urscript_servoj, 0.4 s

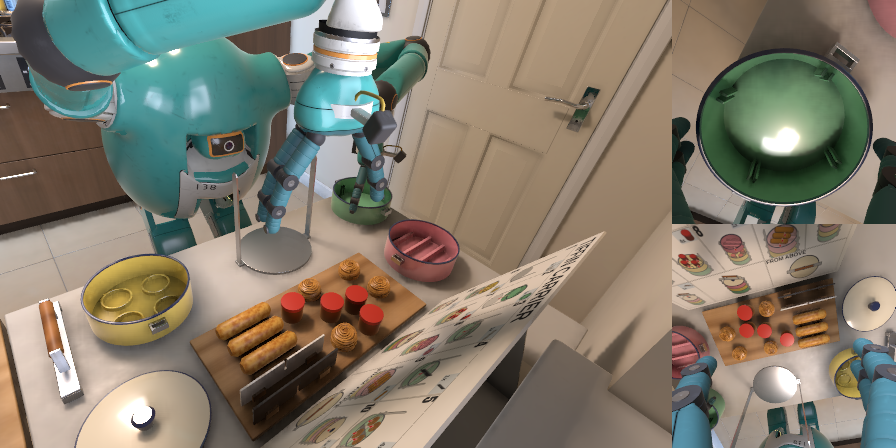R joints 139 41 -76 53 -75 109 -36, 604 -85 1067, 1 0 -100, -15 -99 0, 126, tips 0 -75 146, 12 74 147, -12 74 147. L joints 112 98 -80 141 -81 79 10, 356 262 847, 0 0 -100, 53 -85 0, 126, tips 0 91 135, 12 -90 136, -12 -90 136. Torso joints 357. Camera 862 -325 1283, -58 58 -57, 64 76 12
servoj([2.4309, 0.7187, -1.3319, 0.9195, -1.3098, 1.9017, -0.6287]) # right
rq_move(0) # right
set_thumb([0.000, -0.075, 0.146]) # right
set_index([0.012, 0.074, 0.147]) # right
set_middle([-0.012, 0.074, 0.147]) # right
servoj([1.9540, 1.7119, -1.3898, 2.4591, -1.4224, 1.3840, 0.1740]) # left
rq_move(0) # left
set_thumb([0.000, 0.091, 0.135]) # left
set_index([0.012, -0.090, 0.136]) # left
set_middle([-0.012, -0.090, 0.136]) # left
set_torso([0.357])

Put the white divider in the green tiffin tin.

servoj([2.4239, 0.7408, -1.4101, 0.9580, -1.2629, 1.8460, -0.4716]) # right
rq_move(42) # right
set_thumb([0.000, -0.061, 0.145]) # right
set_index([0.012, 0.060, 0.146]) # right
set_middle([-0.012, 0.060, 0.146]) # right
servoj([1.9529, 1.7121, -1.3905, 2.4593, -1.4240, 1.3833, 0.1741]) # left
set_thumb([0.000, 0.078, 0.144]) # left
set_index([0.012, -0.079, 0.144]) # left
set_middle([-0.012, -0.079, 0.144]) # left
